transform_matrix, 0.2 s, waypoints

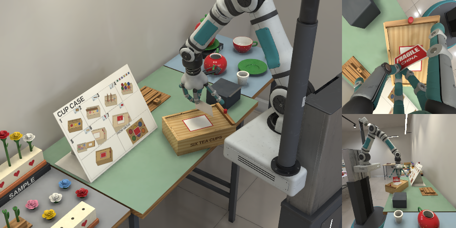R 523 -46 165, 3 -18 -98, -14 97 -18, 0, tips 0 -5 146, 100 -33 140, 6 6 147, -6 6 147, -100 -32 140. Base. Camera -714 1315 1435, 58 -57 -59, -70 -71 -1
matrix: -0.990 -0.141 0.029 0.523 -0.144 0.973 -0.178 -0.046 -0.003 -0.181 -0.984 0.165; gripper: 0.000; thumb: 0.000 -0.005 0.146; index: 0.100 -0.033 0.140; middle: 0.006 0.006 0.147; ring: -0.006 0.006 0.147; little: -0.100 -0.032 0.140
base: 0.000 0.000 0.000

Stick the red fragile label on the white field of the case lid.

matrix: -0.698 -0.706 0.124 0.522 -0.716 0.686 -0.124 -0.015 0.003 -0.175 -0.984 0.157; gripper: 0.007; thumb: 0.000 0.011 0.135; index: 0.101 -0.033 0.140; middle: -0.005 -0.008 0.136; ring: 0.008 -0.010 0.132; little: -0.101 -0.032 0.140
